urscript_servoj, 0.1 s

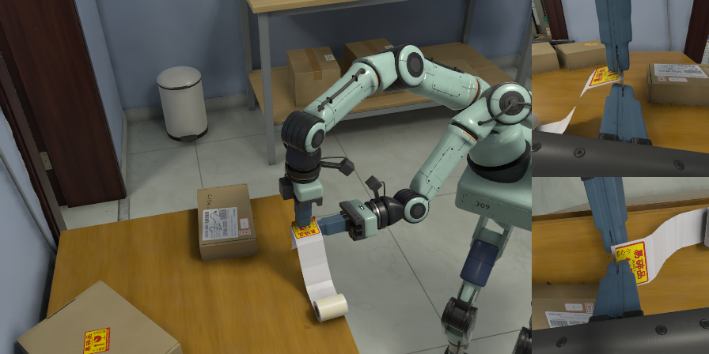R joints 22 35 17 54 -31 82 32, 456 -394 127, -3 -4 -100, 64 76 -5, 0. L joints -77 88 -49 78 -159 45 7, 431 -376 89, 76 -65 -1, -64 -74 -21, 0. Torso joints 276. Camera 1183 48 875, -65 -47 -60, -55 83 -6
servoj([0.3862, 0.6164, 0.2991, 0.9340, -0.5353, 1.4327, 0.5526]) # right
rq_move(254) # right
servoj([-1.3373, 1.5276, -0.8624, 1.3553, -2.7667, 0.7876, 0.1254]) # left
rq_move(254) # left
set_torso([0.276])

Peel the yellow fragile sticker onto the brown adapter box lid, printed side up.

servoj([0.3856, 0.6161, 0.2991, 0.9311, -0.5346, 1.4358, 0.5508]) # right
rq_move(255) # right
servoj([-1.3375, 1.5296, -0.8630, 1.3551, -2.7654, 0.7951, 0.1254]) # left
rq_move(255) # left
